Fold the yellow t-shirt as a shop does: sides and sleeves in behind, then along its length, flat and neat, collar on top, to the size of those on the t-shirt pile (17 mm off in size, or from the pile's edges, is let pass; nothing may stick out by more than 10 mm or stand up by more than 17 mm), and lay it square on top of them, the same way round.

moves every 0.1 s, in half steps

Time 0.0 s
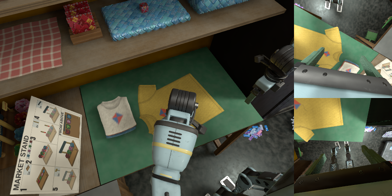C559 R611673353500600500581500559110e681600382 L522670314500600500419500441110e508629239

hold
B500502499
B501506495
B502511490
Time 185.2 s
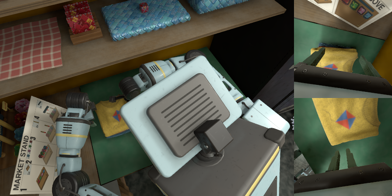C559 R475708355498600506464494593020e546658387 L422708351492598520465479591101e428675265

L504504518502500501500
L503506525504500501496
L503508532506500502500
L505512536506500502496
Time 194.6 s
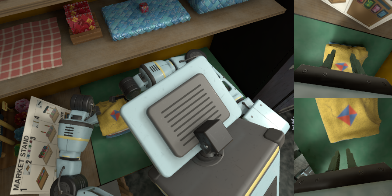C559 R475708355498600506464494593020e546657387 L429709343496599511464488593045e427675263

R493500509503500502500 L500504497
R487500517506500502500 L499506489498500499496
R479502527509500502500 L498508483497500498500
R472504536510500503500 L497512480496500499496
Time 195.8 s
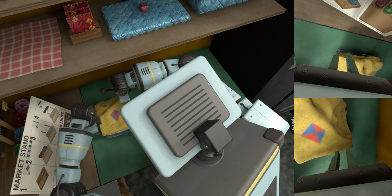C559 R458715378489595528466470589020e539660382 L428721333499600501464499593022e425681256

R481528528508500503500 L501528493497500498500
R488528516 L502524494
R495528509502500501500 L502522497
R498526503 L501522498500500500497
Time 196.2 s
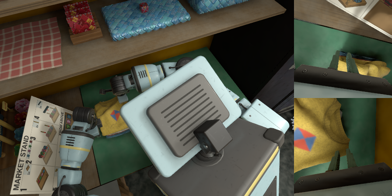C559 R455721383488594531466466588020e537663381 L428726332500600500464500593022e425683255

R499526502 L500520500500500500497
R499522502 L500516500
R499516502 L502512501
R500510500
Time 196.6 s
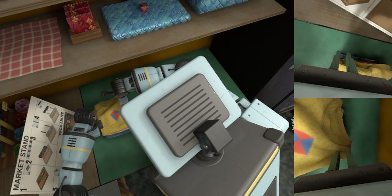C559 R454725383488594532466466588020e537666381 L429730332500600500464500593019e425685255

R500508500 L503504500
hold
L502502501
L506500502
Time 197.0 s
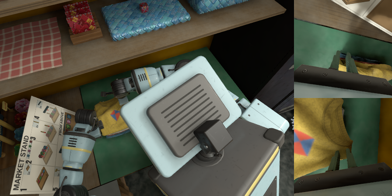C559 R454726383488594531466466588020e537667381 L429730332500600500464500593019e425685255

L509500502
L510500503
L510500503
L512500501
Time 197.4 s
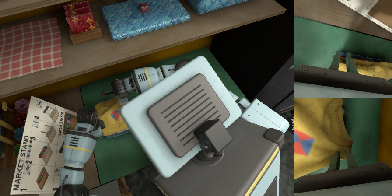C559 R454726383488594531466466588020e537667381 L431730332500600500464500593019e426686256

L511500499
L511500499
L508500499
L506500499
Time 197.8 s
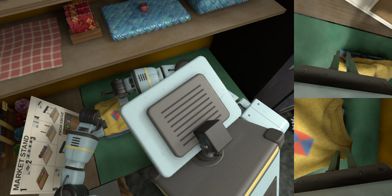C559 R454726383488594531466466588020e537667381 L434730332500600500464500593019e426686256

hold
L503500500
hold
hold
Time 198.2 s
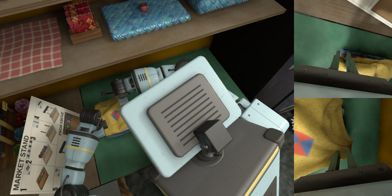C559 R454726383488594531466466588020e537667381 L434730332500600500464500593019e426686256

hold
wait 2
R500498500500500500508e498492499 L497500500500500500509
R500496500
R501490498 L494500498
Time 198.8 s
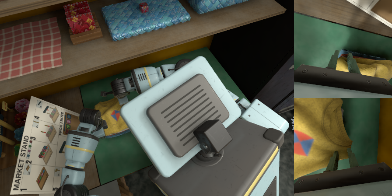C559 R454726383488594531466466588028e537666381 L434730332500600500464500593028e426686256

R501482498 L492498497
R501474496498500499500 L491494495
R502470491 L492490497
R505470484497500498500 L494488498502500501500
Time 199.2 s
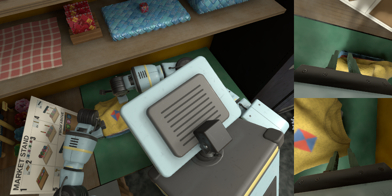C559 R455720381489595531466467588028e537663381 L432729331500600500464500593028e425685255

R510472475496500499500 L498482499
R516472459496500499500 L502476501504500501500
R523474444494500498500e504476501 L503470500506500502500
R524478433494500498500 L504470498506500502500
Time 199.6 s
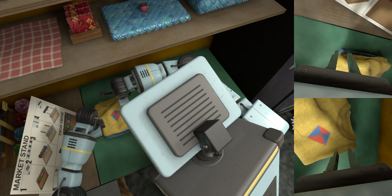C559 R459714371489596527466471589028e538659381 L432723331499600503464496593028e425684254

R527482430494500498500 L504474498506500502500e496484489
R525492436492500497500 L506482499508500503500
R521500443492500497500 L507486501508500503500
R520506445494500498500 L513492500506500502500
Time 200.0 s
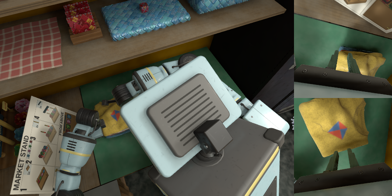C559 R464712357491597522465476591028e538657381 L434719331497600509464491593028e424681251

R520510447494500498500 L514492501506500502500
R519516452492500497500 L516494502508500503500
R519520456492500497500 L516494502508500503500
R515518464 L516496502506500502500
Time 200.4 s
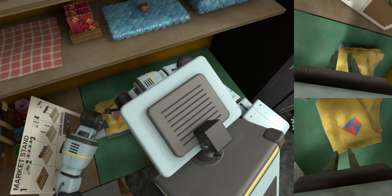C559 R468716347493598518465481592028e538659381 L437718331494599514464485592028e424681250

R510516470497500498500 L514498501504500501500
R507514481497500498500 L510500500
R504508488 L504500501502500501500
hold
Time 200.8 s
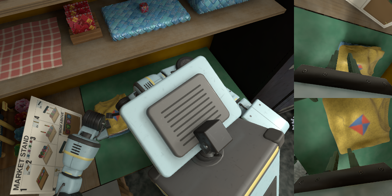C559 R470718343494598516465483592028e537661380 L439718331494599516465483592028e424682250

hold
R500500500
hold
R500502500
L500502500
R502506501 L503506500
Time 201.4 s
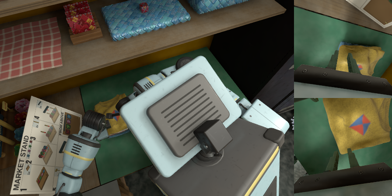C559 R470718343494598516465483592028e536661380 L439718331494599516465483592028e424682249

R504510501e503496502 L504510498
R506514499 L504514498
R503518500 L501518498
R503522500 L500522500
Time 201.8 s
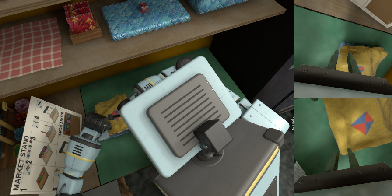C559 R471722343494598516465482592028e537662380 L440721331494599516465483592028e424683249

R502522501 L500524500
R500522500 L500522500
R500522500 L500522500
R500520500 L500522500
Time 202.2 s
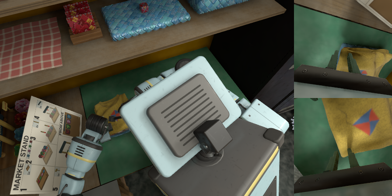C559 R471727343494598516465483592028e537665381 L440726331494599516465483592028e424686249

R499516502 L499516502
R499510502 L499508502
hold
L500502500
hold
R500502500
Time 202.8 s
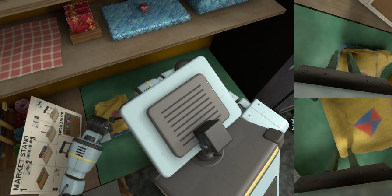C559 R471728343494598516465482592028e537666381 L440728331494599516465483592028e424687248

R500502500500500500496 L500502500500500500496
hold
R500502500498500499496 L500502500500500500496
L500502500500500500496
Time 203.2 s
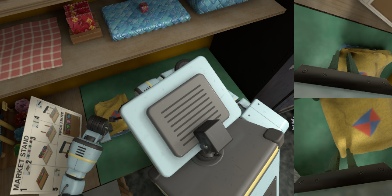C559 R471728344494599516465483592021e537666381 L440728331493598516465482592020e424687248

R501502498500500500496 L500502500500500500496
L500502500500500500496
R500502500500500500496 L500502500498500499496
L500502500498500499496
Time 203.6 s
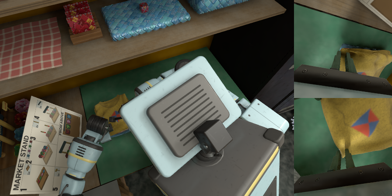C559 R471728344494598517465482592014e537666381 L440728331494599516464483592013e424687248

R500502500498500499496 L500502500500500500496
hold
R501504498500500500497 L501502498500500500497
hold
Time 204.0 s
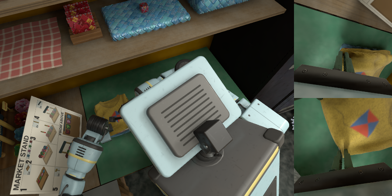C559 R471728343494598517465482592008e537666381 L440728331493598516465482592006e424687248

R500504500 L500502500498500499503
hold
hold
R500500500500500500500 L500500500
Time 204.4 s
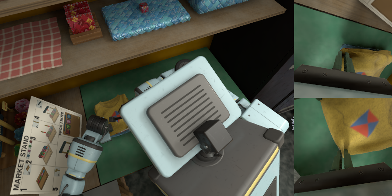C559 R471728344493598517465482592008e537666381 L440728331494599516464483592008e424687248

R500500500500500500504
hold
hold
hold
R499502502500500500497
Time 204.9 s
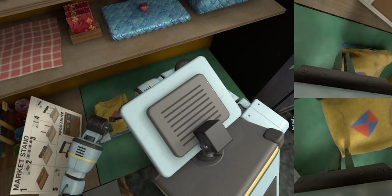C559 R471728343493598517465482592012e537666381 L440728331494599516464483592008e424687248

hold
hold
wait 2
R500502500498500499497 L499500502
R500504500 L499496502
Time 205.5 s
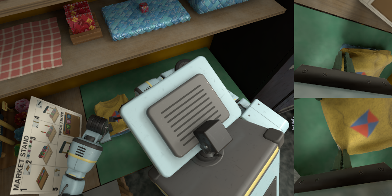C559 R471728344494598517465482592004e537666381 L440728331494599516464483592008e424687248

L500490500
L500484500
L499476502
R500502500500500500496 L498472503
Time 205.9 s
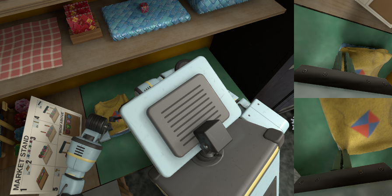C559 R471728343494598516465483592004e537666381 L440724331494599516464483592008e424685249

L497472508502500501500
R499502502500500500504 L495472514
L494482511
hold
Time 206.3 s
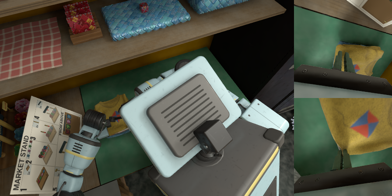C559 R471728344494598516465483592004e537666381 L439719333493598517465482592008e424683251

R500502500
R500500500 L500500500
L499498504
L495494509
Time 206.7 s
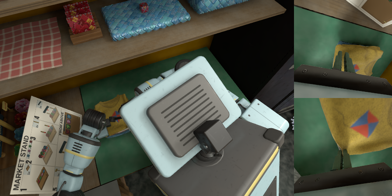C559 R471728343494598516465483592004e537666381 L439718334493598517465482592008e424683251

L491488518503500500500
L488484529504500501500
L482482539506500502500
L476480550508500503500
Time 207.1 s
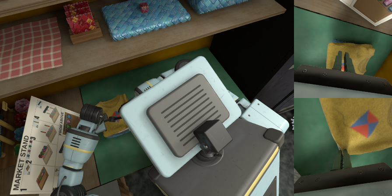C559 R471728344494598516465483592004e537666381 L435715341493598520465479591008e425681255

L476484557508500503500
L475490559508500503500
L472500562508500503500
L470510568509500505500
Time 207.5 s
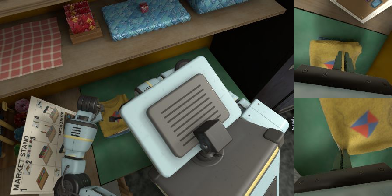C559 R471728343494598516465483592004e537666381 L429713354491596525465473590008e428680264

L469518572509500505500
L471524571509500505500
L478526558508500503500
L483528542506500502500
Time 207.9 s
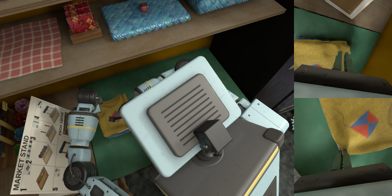C559 R471728344494598516465483592004e537666381 L424718368488595530466467588008e433681274

L489530524
L494530511
L498526506
L500524503
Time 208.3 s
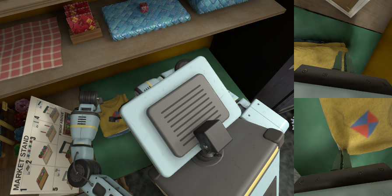C559 R471728343494598516465483592004e537666381 L423724371488594531466466588008e435683277

L502518501
L500512500
hold
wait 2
R500500500
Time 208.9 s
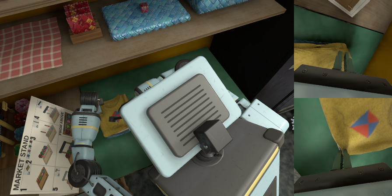C559 R471728344494598516465483592004e537666381 L423726371488594532466466588008e435684277

R500498500
R500494500
R500492500
R503492500
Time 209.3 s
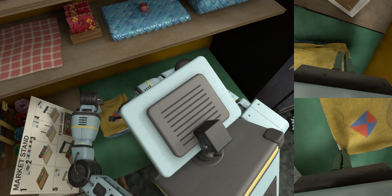C559 R471727343494598516465483592004e537665381 L423726371488594532466466588008e435684277

R506494499
R507494501
R508496499
R510498500
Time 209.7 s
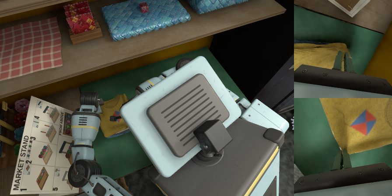C559 R473726343494598516465483592004e538665382 L423726371488594532466466588008e435684277

R510500500
R508500499
R506500499
hold
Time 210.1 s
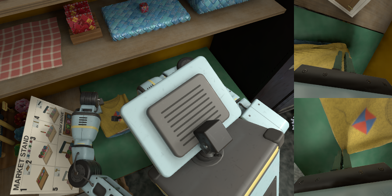C559 R474726343494598516465483592004e539665383 L423726371488594532466466588008e435684277

hold
L499502502
hold
L500504503
L500506503
L502506504
L502504507
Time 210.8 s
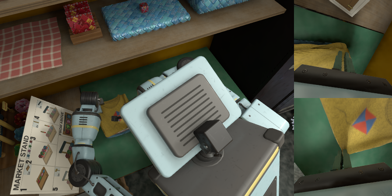C559 R474726343494598516465482592004e539665383 L423726371488594531466466588008e435685277

R500500500 L502504507
L504504508
L504504511
L504504511
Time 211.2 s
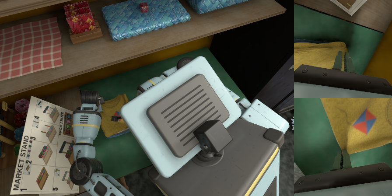C559 R474726343494598516465483592004e539665382 L423726373488594531466466588008e436684279

L504504511
L504504511
L504504508
L502504507
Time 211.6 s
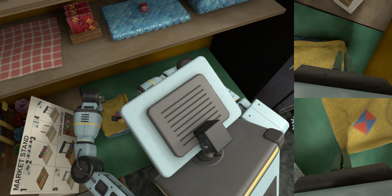C559 R474726343494598516465483592004e539665383 L424726374488594531466466588008e437684280

hold
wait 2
R500502500 L503500502
L503496502
R501504498 L500490503
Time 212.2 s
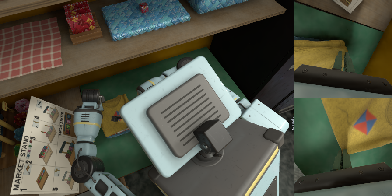C559 R474726343494598516465483592004e539665382 L424726374488594531466466588008e437684280

R502506497 L500484500
L500488500
hold
L500500500
hold
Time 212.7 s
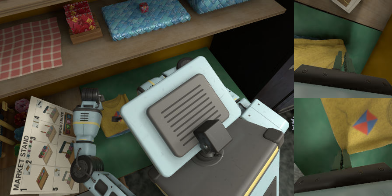C559 R474726343494598516465483592004e539665382 L424724374488594532466466588008e437683280

R500500500500500500516
R501500498 L497492498
L495486496
R500498497 L491486493
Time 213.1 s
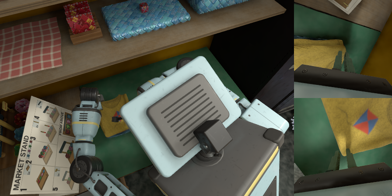C559 R475726343494598516465483592020e539665382 L424722374488594532466466588008e437682280

R500496497 L486492489
R500490500 L478494486
R502484501 L477496484
R500476503 L478500486
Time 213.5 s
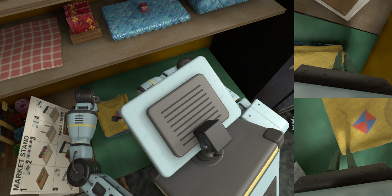C559 R475724342494598516465483592020e539664382 L419721370488594532466466588008e435681278

R502470504 L483506487
R502468507 L486514489
R502470507 L489520491
R502472514 L492524494
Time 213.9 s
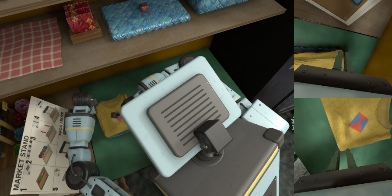C559 R475717344494598516465483592020e540661383 L416724368488594532466466588008e434683275

R503476520502500501500 L497524498
R503480522 L502522501
R501484521503500500500e509484507 L503518502
R501488518 L502512501
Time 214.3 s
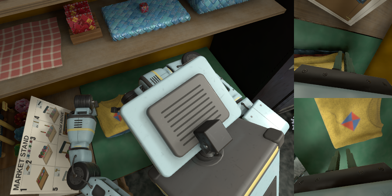C559 R476713349493598518465481592020e542658385 L416728368488594532466466588008e434685275

R500492510 L500508500
R499498504
hold
hold
R500500500
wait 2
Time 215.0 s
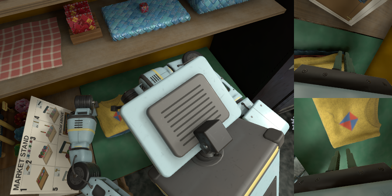C559 R475712350493598518465481592020e543657385 L416729368488594532466466588008e434686275

L503502500
L504502501
L506502502
L508500503
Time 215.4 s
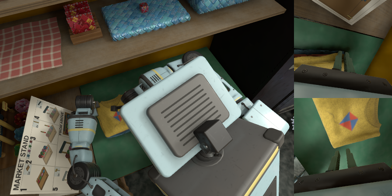C559 R475712350493598518465481592020e543657385 L417729369488594532466466588008e434686275

L509502505
L509502505
L510500503
L510500503
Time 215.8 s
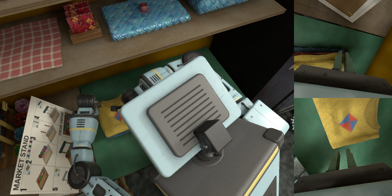C559 R475712350493598518465481592020e543657385 L419729369488594532466466588008e434686275

L509500505
L509500505
L509500505
L509500505
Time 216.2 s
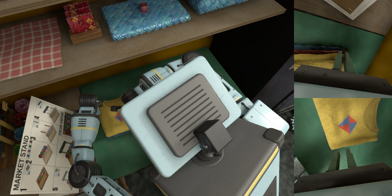C559 R475712350493598518465481592020e543657385 L421729370488594532466466588008e435686276

L508500503
L506500502
hold
hold
hold
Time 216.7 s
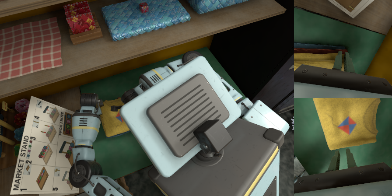C559 R475712350493598518465481592020e543657385 L422729371488594532466466588008e435686277

R501500508
R501500518502500501500
R501504531503500502500
R500506543506500502500
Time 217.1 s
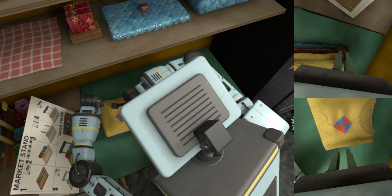C559 R476713355492598520465479591020e545658386 L422729371488594532466466588008e435686277

R500510556506500502500
R500512566508500503500
R499516567508500503500 L502500501
R498518562508500503500
